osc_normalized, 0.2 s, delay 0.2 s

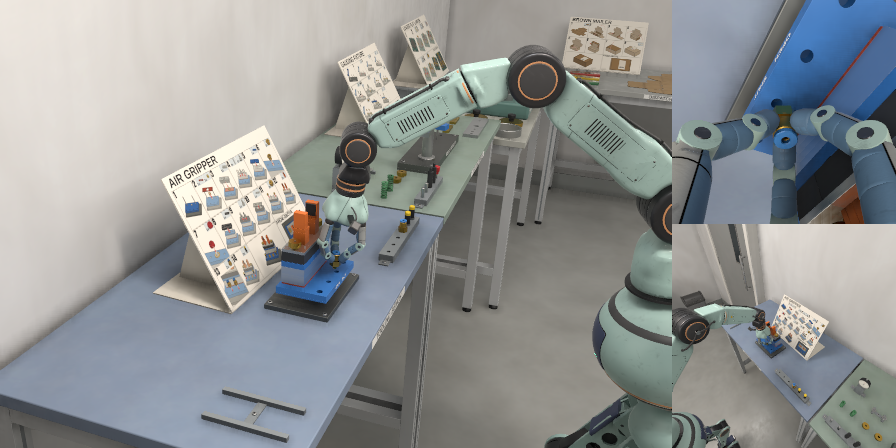R 606 135 90, 15 -1 -99, 99 0 15, 11, tips 0 -12 146, 12 7 146, -13 8 146. Base. Camera 164 1418 768, 30 -86 -41, -94 -34 3

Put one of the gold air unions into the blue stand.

[-0.001, -0.003, -0.013, 0.000, 0.000, 0.000, 1.00, 0.000, 0.000, 0.000, 0.000, 0.000, 0.000, 0.000, 0.000, 0.000, 0.000, 0.000, 0.000]
